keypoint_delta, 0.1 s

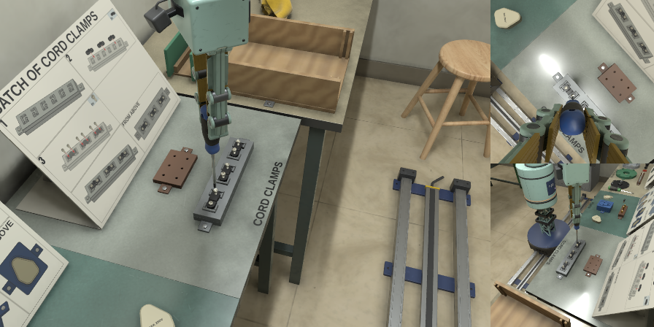R -54 501 599, 0 100 0, -39 0 92, 32. Camera 726, 0 71 70, 100 0 0

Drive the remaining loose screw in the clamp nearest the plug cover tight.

R500502501492500534506500468
